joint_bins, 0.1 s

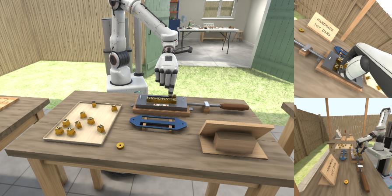R joints -40 0 122 -74 56 84, 544 222 927, 17 -6 -98, 92 -34 18, 6, tips 22 47 177, 22 84 178, 10 64 89, -14 60 80, -31 60 72. Torso joints 402. Base. Camera 1246 -39 1294, -86 17 -47, 20 98 -1

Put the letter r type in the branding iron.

131 129 125 136 126 120 0 128 128 128 128 128 128 128 128 128 128 128 128 128 128 128 128 128 128 128
